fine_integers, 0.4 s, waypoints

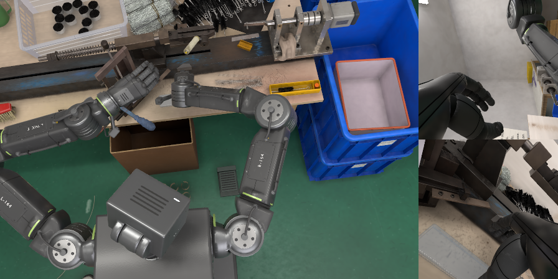R 603 -73 802, 3 1 -100, 100 3 3, 81, tips 12 -11 103, 18 90 104, 3 89 106, -10 89 102, -24 85 87. L 486 -18 1125, 84 -38 -39, 13 84 -53, 26, tips 13 -20 104, 18 -58 105, 4 -59 105, -10 -59 102, -23 -61 92. Base. Camera -9 -175 1983, 34 2 -94, -7 -100 -4
60309,-7268,80210,21702,22425,445,8060,1248,-1076,10285,1772,8956,10382,330,8943,10558,-1040,8882,10230,-2366,8515,8729,48595,-1831,112549,-1901,20245,-6670,2568,1263,-2022,10437,1805,-5830,10513,354,-5869,10498,-1048,-5918,10228,-2317,-6099,9203,0,0,0

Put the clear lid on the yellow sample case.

60067,-7317,79656,21701,22424,424,7052,1247,6,10479,1772,7959,10580,330,8161,10554,-1047,8224,10225,-2297,8207,8895,48592,-1834,112544,-1902,20249,-6670,2527,1212,-1963,10452,1807,-5835,10511,357,-5816,10485,-1049,-5914,10230,-2318,-6095,9205,7,-6,0
